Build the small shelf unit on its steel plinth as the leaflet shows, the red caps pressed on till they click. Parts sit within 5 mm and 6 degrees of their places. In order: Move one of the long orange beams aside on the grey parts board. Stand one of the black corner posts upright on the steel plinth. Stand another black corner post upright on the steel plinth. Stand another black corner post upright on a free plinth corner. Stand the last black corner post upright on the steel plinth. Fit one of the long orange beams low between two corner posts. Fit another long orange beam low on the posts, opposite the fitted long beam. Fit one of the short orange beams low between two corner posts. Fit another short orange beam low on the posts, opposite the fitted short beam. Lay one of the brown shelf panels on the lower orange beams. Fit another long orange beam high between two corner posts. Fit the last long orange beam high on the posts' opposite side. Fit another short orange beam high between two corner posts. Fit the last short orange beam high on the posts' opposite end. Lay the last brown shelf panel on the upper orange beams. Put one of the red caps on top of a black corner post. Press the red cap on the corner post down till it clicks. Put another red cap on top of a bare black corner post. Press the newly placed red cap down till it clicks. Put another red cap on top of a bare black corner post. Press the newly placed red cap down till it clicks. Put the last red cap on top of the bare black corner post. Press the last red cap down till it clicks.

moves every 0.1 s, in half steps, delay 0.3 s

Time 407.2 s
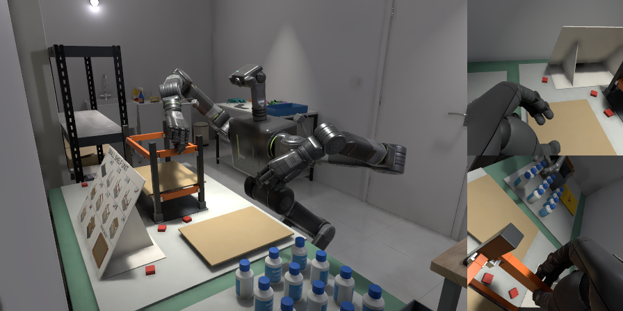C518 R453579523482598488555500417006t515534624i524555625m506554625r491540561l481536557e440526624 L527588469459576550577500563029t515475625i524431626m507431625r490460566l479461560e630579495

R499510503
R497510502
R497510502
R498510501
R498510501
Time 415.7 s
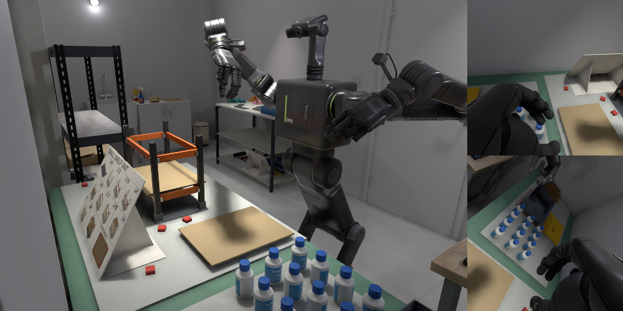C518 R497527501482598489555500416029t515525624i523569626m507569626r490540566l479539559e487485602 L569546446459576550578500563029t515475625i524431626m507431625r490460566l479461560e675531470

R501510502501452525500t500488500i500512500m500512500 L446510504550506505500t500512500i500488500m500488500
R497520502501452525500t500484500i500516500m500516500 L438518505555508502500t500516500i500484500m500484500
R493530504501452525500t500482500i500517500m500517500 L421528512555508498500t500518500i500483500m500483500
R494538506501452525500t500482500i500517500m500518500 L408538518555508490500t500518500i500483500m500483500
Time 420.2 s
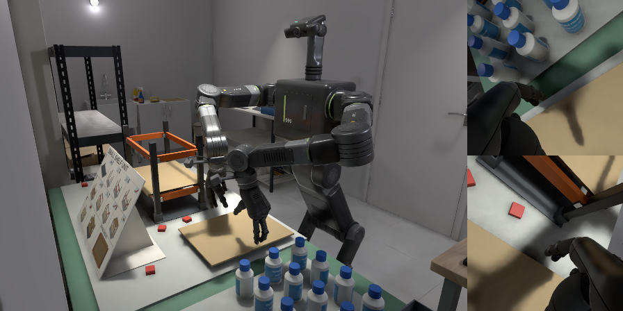C518 R490624502530590469461541582096t515488623i524606624m507606625r490540566l479539559e477539566 L513624465484590540442459570096t515512623i524395624m507394626r490460566l479461560e578551441

Re526448473
Re528450474
Re532454471
Re528464476
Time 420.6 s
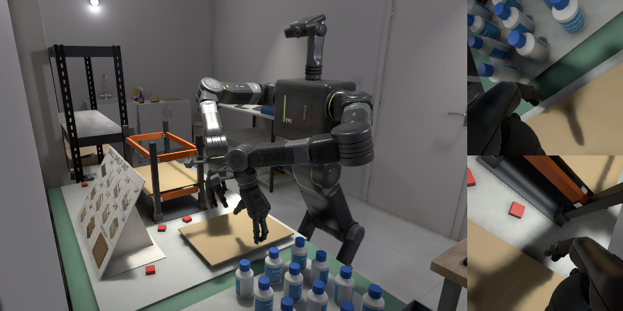C518 R490624502530590469461541582096t515488623i524606624m507606625r490540566l479539559e480533564 L513624465484590540442459570096t515512623i524395624m507394626r490460566l479461560e578551441

hold
hold
hold
hold
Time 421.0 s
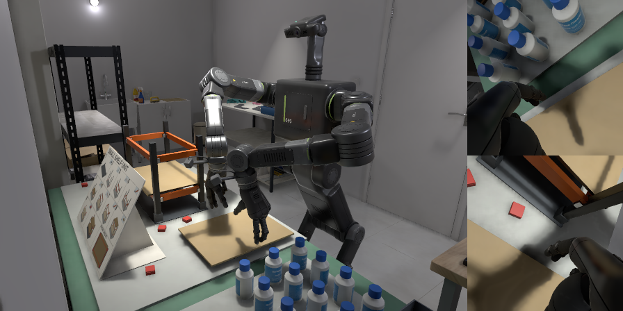C518 R490624502530590469461541582096t515488623i524606624m507606625r490540566l479539559e485523558 L513624465484590540442459570096t515512623i524395624m507394626r490460566l479461560e578551441

hold
hold
R504514502e496520498 L502514503
R504532502e489540502 L503530505
R504544502498500501500e486552504 L503542505
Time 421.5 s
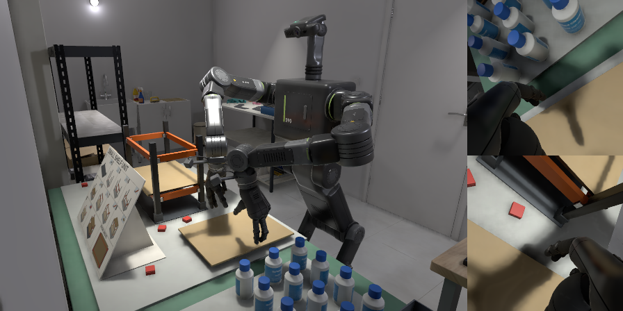C518 R490624502530590469461541582096t515488623i524606624m507606625r490540566l479539559e486523558 L513624465484590540442459570096t515512623i524395624m507394626r490460566l479461560e578551441

R503542501e489548504 L501540506
R504532500e493544500 L501532506
R504522500e495532503 L500520504
Re497520502 L500510504
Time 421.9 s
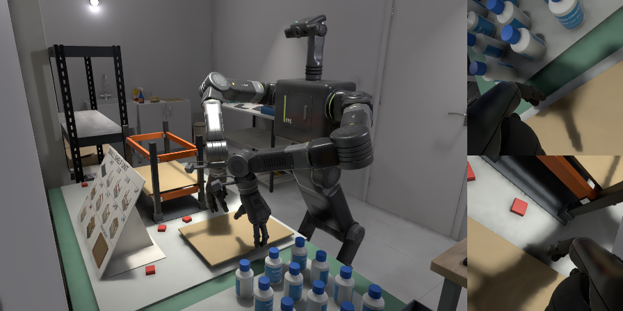C518 R490629501530590469461541582096t515488623i524606624m507606625r490540566l479539559e484529558 L513629466484590540442459570096t515512623i524395624m507394626r490460566l479461560e578554442

R503502501e496516505 Le494496501
R503498498e496514505 L499496505
R503498498e497516502 L495494508
R504498495e500516500 L493498511
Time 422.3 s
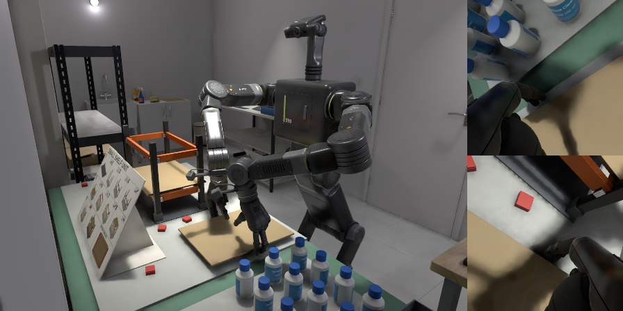C518 R491635501530590469461542582096t515488623i524606624m507606625r490540566l479539559e483536559 L513635466484590540442459570096t515512623i524395624m507394626r490460566l479461560e577556442

R507498491e502516496 L492498514
R510498489e504516495 L493498516
R512498488e504518495 L493496516
L494498513m499503500
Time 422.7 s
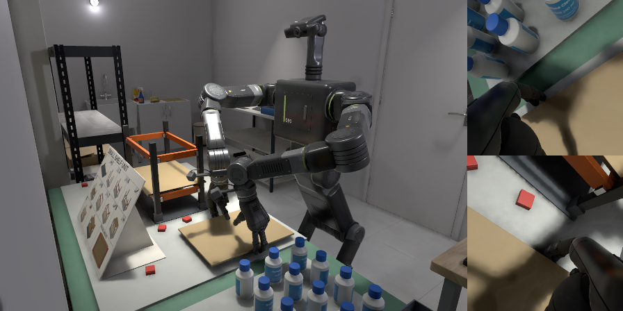C518 R491635500530590469461542582096t515488623i524606624m507606625r490540566l479539559e482538560 L513634467484590540442459570096t515512623i524395624m507394626r490460566l479461560e575555443

Rm499496501
Ri500495502m499494501 Li499505502m499506501
Ri500494502m499493502 L498496508m499507501
Ri500493503 Li499506502m499508501
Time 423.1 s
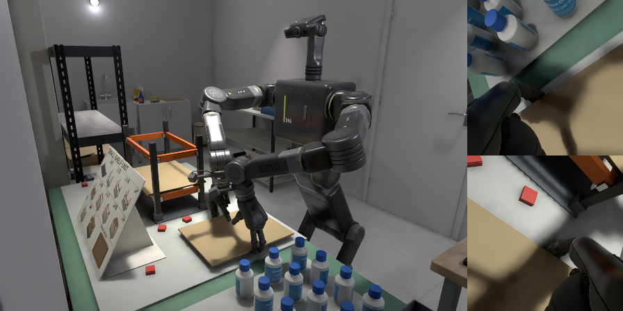C518 R493635498530590469461541582096t515488623i524610623m507610624r490540566l479539559e483541559 L511635469485590540441459570096t515513623i524391623m507389624r490460566l479461560e574556444

Ri500492503m499492502 L498496508504502502500i500507502m499509501
Rm499491502 L499492505509502507500i500508503m500510502
R505494497i499491503e498512501 L501488502515500510500
R507492496i499491503m499491501e498512504 L503484501519500512500i500509503m500510502
R507492496i499491503m500491501e498512504 L501484502522500513500m500510502
